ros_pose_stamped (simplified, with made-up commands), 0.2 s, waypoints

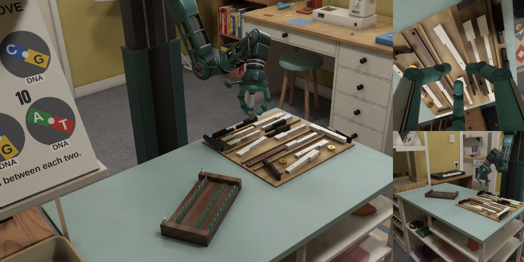R 471 13 144, -5 -1 -100, -59 80 2, 29, tips 0 -23 152, 20 11 152, -20 11 152. Base. Camera 1479 -984 836, -71 53 -47, 62 78 -6
pose: {position: {x: 0.4708, y: 0.0134, z: 0.1440}, orientation: {x: 0.312, y: -0.950, z: -0.004, w: 0.023}}
gripper: {position: 0.0289}
thumb: {thumb_x: 0.0000, thumb_y: -0.0228, thumb_z: 0.1524}
index: {index_x: 0.0197, index_y: 0.0114, index_z: 0.1521}
middle: {middle_x: -0.0196, middle_y: 0.0113, middle_z: 0.1522}
base: {forward: 0.0000, left: 0.0000, turn_left: 0.000}

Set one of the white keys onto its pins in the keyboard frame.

pose: {position: {x: 0.4708, y: 0.0134, z: 0.1230}, orientation: {x: 0.312, y: -0.950, z: -0.004, w: 0.023}}
gripper: {position: 0.0293}
thumb: {thumb_x: 0.0000, thumb_y: -0.0230, thumb_z: 0.1525}
index: {index_x: 0.0201, index_y: 0.0110, index_z: 0.1520}
middle: {middle_x: -0.0200, middle_y: 0.0110, middle_z: 0.1520}
